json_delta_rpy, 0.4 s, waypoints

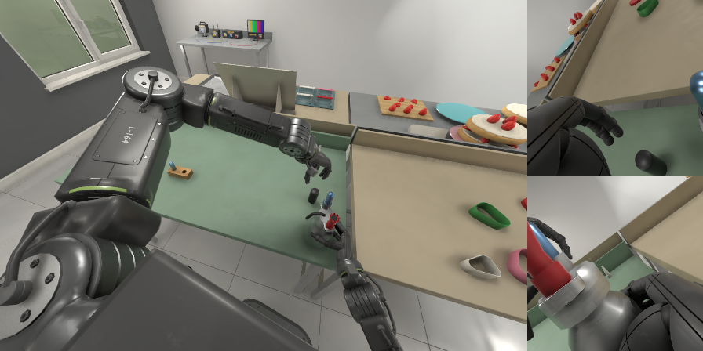R 420 -15 881, 33 92 -20, 94 -34 1, 66, tips 14 0 104, 18 78 105, 4 79 105, -10 79 102, -22 76 91. L 524 53 970, -1 0 -100, -78 62 1, 45, tips 12 -11 104, 20 -68 106, 5 -68 105, -8 -34 55, -18 -33 50. Base. Head 27 48. Camera 121 36 1395, 59 30 -75, 45 -89 0

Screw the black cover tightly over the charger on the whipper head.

{"right": {"position": {"x": 0.8, "y": -1.1, "z": -3.3}, "rotation": {"roll": -0.2, "pitch": 0.3, "yaw": -0.2}, "grip": 0.65, "thumb": {"thumb_x": -1.9, "thumb_y": 50.0, "thumb_z": -13.0}, "index": {"index_x": -2.2, "index_y": -30.8, "index_z": -3.1}, "middle": {"middle_x": -0.6, "middle_y": -14.9, "middle_z": -1.0}, "ring": {"ring_x": 0.7, "ring_y": -8.0, "ring_z": 0.7}, "little": {"little_x": 0.0, "little_y": -2.5, "little_z": 0.8}}, "left": {"position": {"x": 43.1, "y": -10.8, "z": -58.3}, "rotation": {"roll": -0.3, "pitch": -0.3, "yaw": -11.1}, "thumb": {"thumb_x": 0.1, "thumb_y": 0.2, "thumb_z": 0.0}, "index": {"index_x": 0.0, "index_y": -0.2, "index_z": 0.0}, "ring": {"ring_x": 0.0, "ring_y": 0.0, "ring_z": 0.1}, "little": {"little_x": 0.0, "little_y": -0.1, "little_z": -0.8}}, "base": {"forward": 0.2, "left": -0.4, "turn_left": 0.0}}
